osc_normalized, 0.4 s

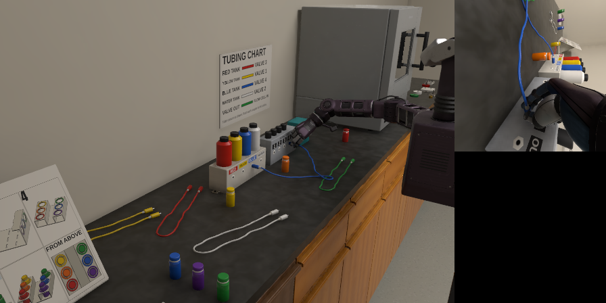R 623 -313 53, 64 -6 -77, -1 100 -8, 3, tips 8 32 103, 21 45 106, 6 51 106, -8 34 49, -18 34 44. Base. Camera -93 1265 653, 52 -78 -35, -83 -56 1

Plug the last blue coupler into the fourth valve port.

[0.020, -0.008, -0.008, 0.000, -0.004, 0.000, 1.00, 0.000, 0.000, 0.000, 0.000, 0.000, 0.000, 0.000, 0.000, 0.000, -0.003, 0.006, -0.007, 0.000, 0.000, 0.000, -0.002, 0.000, -0.001]
